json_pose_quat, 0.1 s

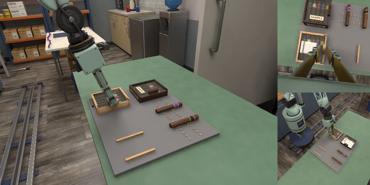R 723 22 873, 29 0 -96, 0 -100 0, 31. Camera 586 -639 1261, 33 81 -49, 91 -40 -5
{"arm": {"position": [0.723, 0.022, 0.873], "rotation": [0.002, 0.989, 0.000, 0.148], "gripper": 0.031}}

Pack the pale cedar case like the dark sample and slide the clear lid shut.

{"arm": {"rotation": [0.001, 0.989, 0.000, 0.148], "gripper": 0.032}}
